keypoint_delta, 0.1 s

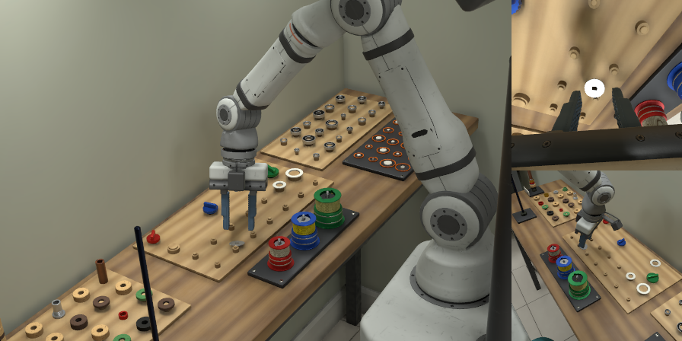R -99 942 1423, -7 95 -30, 99 4 -10, 39. Camera 994, -3 50 87, 100 7 0

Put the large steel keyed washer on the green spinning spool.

R498505504497499497495495484
